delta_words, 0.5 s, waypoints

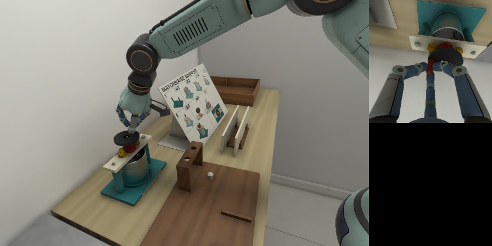R -186 299 553, -37 89 28, -73 -9 -68, 11, tips 0 -15 145, 12 6 144, -11 6 144. Base. Camera 498, -3 48 88, 100 6 0

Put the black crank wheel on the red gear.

R down 12 close 11t501514493i486490490m510491494 B500500500
